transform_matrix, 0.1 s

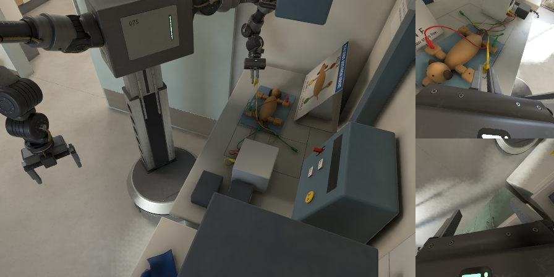R 419 -474 1129, 0 0 -100, 0 100 0, 110. L 180 507 938, 71 -45 -55, -53 -84 1, 12. Base. Camera 1100 -346 1873, -56 35 -75, 52 86 1
right matrix: -1.000 0.000 0.000 0.419 0.000 1.000 0.001 -0.474 0.000 0.001 -1.000 1.129; gripper: 0.110
left matrix: 0.464 -0.535 0.706 0.180 -0.289 -0.845 -0.450 0.507 0.837 0.005 -0.547 0.938; gripper: 0.012
base: 0.000 0.000 0.000

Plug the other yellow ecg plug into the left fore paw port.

right matrix: -1.000 0.000 0.000 0.419 0.000 1.000 0.000 -0.474 0.000 0.000 -1.000 1.129
left matrix: 0.465 -0.534 0.706 0.180 -0.286 -0.846 -0.450 0.507 0.837 0.007 -0.546 0.938; gripper: 0.000
